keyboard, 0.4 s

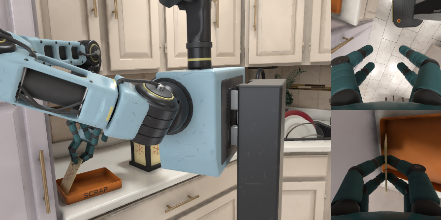R -361 355 981, -41 87 -29, 71 50 49, 0, tips 19 -6 130, 19 7 130, -19 7 130, -19 -6 130. L -208 184 684, 0 100 0, 87 0 -50, 44, tips 18 31 131, 19 -30 131, -19 -30 131, -19 31 131. Base. Camera 483, -1 17 99, 100 4 0

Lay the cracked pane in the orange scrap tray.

R> f2 z4 thumb 0 -22 10 index 0 34 20 middle 0 36 24 ring 0 -33 20
